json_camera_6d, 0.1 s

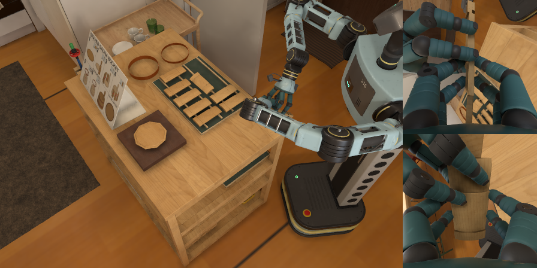R 306 -104 1390, -33 90 28, -27 -38 89, 50, tips 19 -33 131, 19 33 131, -19 34 131, -19 -34 131. L 272 -106 1375, 45 -9 89, -33 91 26, 7, tips 19 11 130, 19 -12 131, -19 -10 131, -19 11 131. Base. Camera 1328, -5 -57 -82
{"right": {"position": [0.306, -0.104, 1.390], "rotation": [-0.904, -0.218, -0.368, -0.269, -0.379, 0.885], "gripper": 0.050, "thumb": [0.019, -0.033, 0.131], "index": [0.019, 0.033, 0.131], "middle": [-0.019, 0.034, 0.131], "ring": [-0.019, -0.034, 0.131]}, "left": {"position": [0.272, -0.106, 1.375], "rotation": [0.830, 0.411, -0.376, -0.330, 0.907, 0.263], "gripper": 0.007, "thumb": [0.019, 0.011, 0.130], "index": [0.019, -0.012, 0.131], "middle": [-0.019, -0.010, 0.131], "ring": [-0.019, 0.011, 0.131]}, "base": [0.000, 0.000, 0.000]}

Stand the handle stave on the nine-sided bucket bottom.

{"right": {"position": [0.305, -0.102, 1.390], "rotation": [-0.904, -0.217, -0.368, -0.269, -0.380, 0.885], "gripper": 0.035, "thumb": [0.019, -0.030, 0.130], "index": [0.019, 0.028, 0.130], "middle": [-0.019, 0.028, 0.131], "ring": [-0.019, -0.029, 0.130]}, "left": {"position": [0.271, -0.105, 1.375], "rotation": [0.831, 0.410, -0.375, -0.329, 0.907, 0.264], "gripper": 0.000, "thumb": [0.019, -0.004, 0.123], "index": [0.019, 0.011, 0.119], "middle": [-0.019, 0.011, 0.118], "ring": [-0.019, -0.011, 0.118]}, "base": [0.009, 0.053, -0.118]}
